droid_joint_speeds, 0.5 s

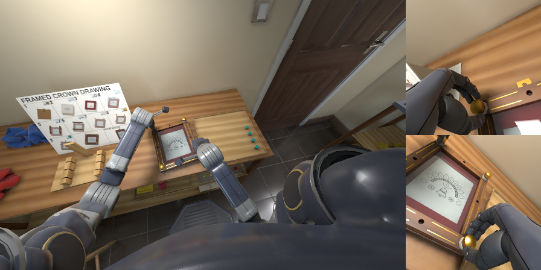R joints 33 -13 -61 115 -24 -74 19, 378 -56 857, 0 0 -100, 100 7 0, 18, tips 16 30 124, 23 63 125, 6 63 125, -10 40 58, -21 40 53. L joints 22 36 -52 78 1 -76 51, 593 158 856, 1 -1 -100, -94 -35 0, 24, tips 15 -27 125, 24 -66 126, 6 -66 126, -10 -40 64, -22 -39 56. Torso joints 620. Base. Head -13 57. Camera 100 -15 1467, 53 -12 -84, -22 -97 0

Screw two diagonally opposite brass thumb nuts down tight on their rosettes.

[0.11, 0.54, -0.70, -0.16, -0.13, -0.64, 1.28, 0.97, 0.000, 0.000, 0.000, 0.000, 0.000, 0.000, 0.000, 0.000, 0.000, 0.000, 0.000, 0.000, 0.000, 0.000, 0.000, -0.32, 0.12, 0.15, -0.24, -0.20, -0.39, 0.71, 0.97, 0.003, -0.017, -0.007, -0.001, 0.006, -0.003, 0.000, 0.006, -0.005, 0.000, 0.000, -0.007, 0.001, 0.000, -0.006, -0.002, 0.000, 0.000, 0.000, 0.00, 0.00]
